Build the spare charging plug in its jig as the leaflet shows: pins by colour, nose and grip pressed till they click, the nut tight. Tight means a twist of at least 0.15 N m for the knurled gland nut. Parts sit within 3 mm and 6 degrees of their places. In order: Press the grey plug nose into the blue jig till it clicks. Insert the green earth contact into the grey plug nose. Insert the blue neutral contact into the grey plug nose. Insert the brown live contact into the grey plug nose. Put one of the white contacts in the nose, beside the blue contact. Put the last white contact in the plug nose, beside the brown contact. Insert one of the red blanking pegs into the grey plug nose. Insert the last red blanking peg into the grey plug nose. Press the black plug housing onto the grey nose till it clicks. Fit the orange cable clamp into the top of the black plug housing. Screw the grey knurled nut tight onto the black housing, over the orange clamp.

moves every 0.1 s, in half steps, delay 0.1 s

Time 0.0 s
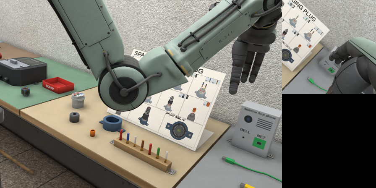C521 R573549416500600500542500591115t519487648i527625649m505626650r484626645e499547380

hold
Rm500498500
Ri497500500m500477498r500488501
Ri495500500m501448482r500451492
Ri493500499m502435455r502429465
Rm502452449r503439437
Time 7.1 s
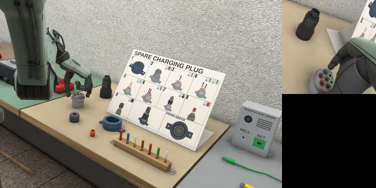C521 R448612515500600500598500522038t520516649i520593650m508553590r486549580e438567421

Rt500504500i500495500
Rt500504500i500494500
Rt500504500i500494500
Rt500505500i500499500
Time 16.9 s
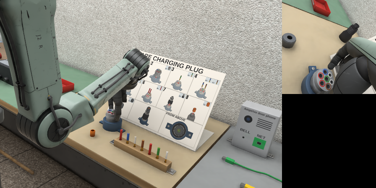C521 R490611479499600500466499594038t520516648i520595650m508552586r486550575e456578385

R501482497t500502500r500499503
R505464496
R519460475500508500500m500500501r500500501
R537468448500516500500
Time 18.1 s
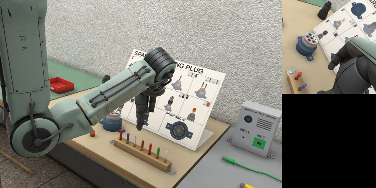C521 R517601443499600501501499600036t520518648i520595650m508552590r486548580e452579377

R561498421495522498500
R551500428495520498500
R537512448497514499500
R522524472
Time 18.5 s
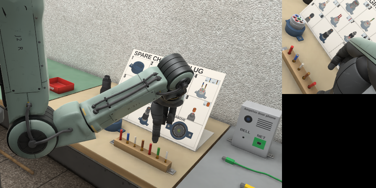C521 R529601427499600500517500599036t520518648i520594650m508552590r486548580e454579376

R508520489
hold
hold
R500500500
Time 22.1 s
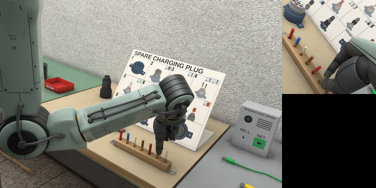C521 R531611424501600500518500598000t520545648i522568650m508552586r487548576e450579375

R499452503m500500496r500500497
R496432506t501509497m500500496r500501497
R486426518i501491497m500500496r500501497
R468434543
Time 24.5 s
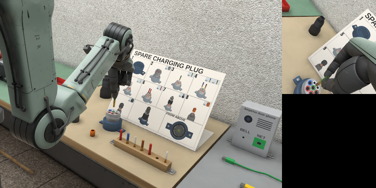C521 R490592478500600500517500598000t519546648i522568650m508554575r486551567e453578383

R501510497
R500510500
R500510500
R500510500
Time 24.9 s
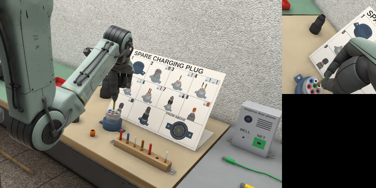C521 R490594478499600500517500598000t519546648i522568650m508554575r486551567e452579382

R500512500
R500512500
R500512500
R499510498
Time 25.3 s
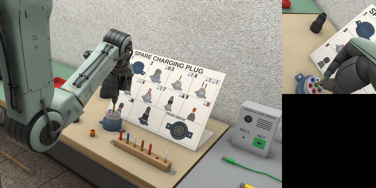C521 R490597478500600500517500598000t519546648i522568650m508554575r486551567e452579381

R499510498
R499512498
R499512498t502508498r500501500
R499510498
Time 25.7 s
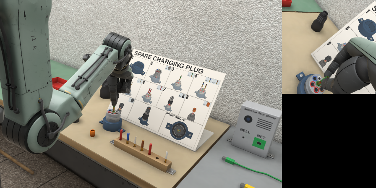C521 R490600478500600500517500598000t520546648i522568650m508554575r486551567e451579379

R501510497
R501510497
R499512498
R499512498
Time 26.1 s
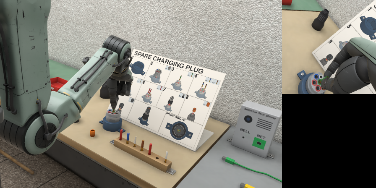C521 R490602477499600500517500598000t520546648i522568650m508554575r486552567e450579378

R500512500
R500510500
R500508500
R500506500
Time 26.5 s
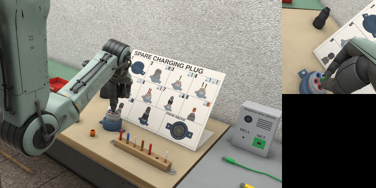C521 R490604477499600500517500598000t520546648i522568650m508554575r486552567e450579377

hold
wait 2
Rt501504499i501495499
Rt500501500i500499500
Rt500499500i500501500
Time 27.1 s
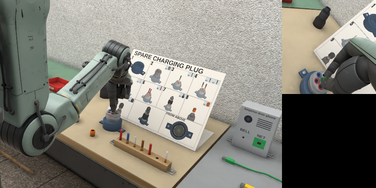C521 R490605477500600500517500598000t520545649i522568650m508554575r486552567e450579377

hold
Rt500499500i500501500
Rt500499500i500501500
Rt500496500i499504500
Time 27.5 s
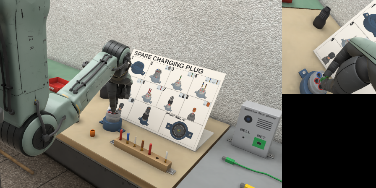C521 R490605477500600500517500598000t520544649i522570650m508554575r486552567e450579377

hold
Rt500496500m500500502r500499503
Ri500501500m500496505r500499506
Rm500499507r500499506
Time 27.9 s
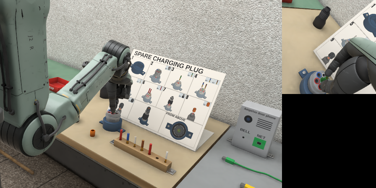C521 R490605477500600500517500598005t519540649i521573650m508554576r487551569e450579377

Rm500499510r500499507
R501490497r500499506
R503472492m500500506r500498505
R514470469i500501500
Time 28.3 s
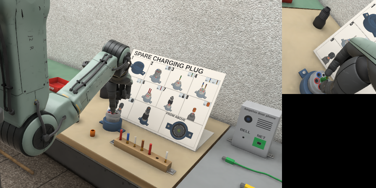C521 R490603477500600500517500598004t519539649i521573650m508552587r487550577e450579377

R527488438m500500502
R538504414r500500501
R544510405499500498500
R544512403
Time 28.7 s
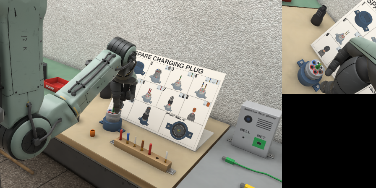C521 R496601462500600501517499598005t519539649i521574650m508552589r487549579e444579370

R543512405
R535520422497502499500
R524534448
R513540471
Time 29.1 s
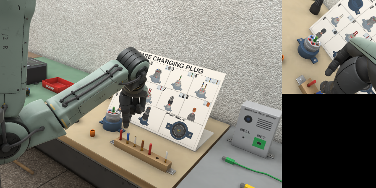C521 R505605444500600501518499598005t519539649i521574650m508552589r487549580e437578367

R506536490
R502526499
hold
hold
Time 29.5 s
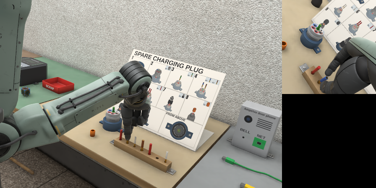C521 R506611441500600500518500598005t519539649i521574650m508552589r487549580e435578367

hold
Rt500504500i500497500
Rt500505500i500495500
Rt500505500
Rt500505500i501495500
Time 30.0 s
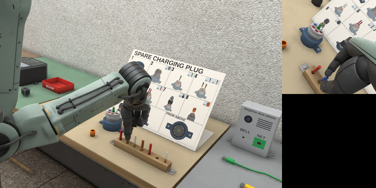C521 R506611441501600500518500598000t520542649i521571650m508552589r487549580e435578367

Rt500505500i501495500
Rt500503500
Rt500503498i500496498r500500499
Rt501507497i501493497m500500497r500500497
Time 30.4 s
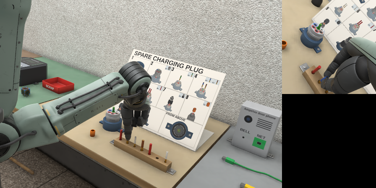C521 R506611441501600500518500598000t519545649i522568651m508552589r487549580e435578367

Rt501511496i501490496m500500496r500500496
Rt501510497
R500490500m500500496r500500497
R500474500m500500496r500500497
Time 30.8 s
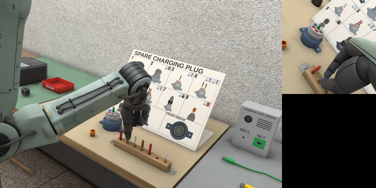C521 R506611441501600500518500598000t519546648i522568650m508552585r487549576e436578367

R499452503m500500496r500500497
R496432506m500500496r500501497
R489426523m500500496r500501497
R477432549
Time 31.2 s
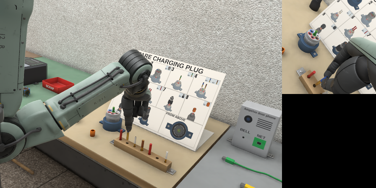C521 R505599443501600500518500598000t519546648i522567650m508552580r487549572e440578369

R465448573m500501497r500501497
R457470586501498502500
R454486592
R453490595m500501498r500501498
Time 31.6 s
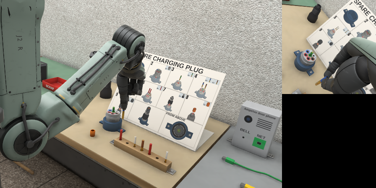C521 R497590459501600499518501598000t519546648i522567650m508553577r487551569e449579376

R455492589
R459494580
R470504562
R484520535
